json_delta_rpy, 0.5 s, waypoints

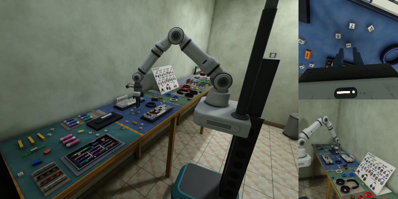R 595 151 65, -1 0 -100, 24 -97 -1, 25. Base. Camera 35 1050 523, 43 -83 -36, -88 -47 3

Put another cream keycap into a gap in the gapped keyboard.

{"arm": {"position": {"x": 7.6, "y": 1.8, "z": -18.1}, "rotation": {"roll": -0.2, "pitch": -0.3, "yaw": 2.4}}, "base": {"forward": 0.1, "left": 0.0, "turn_left": 0.0}}
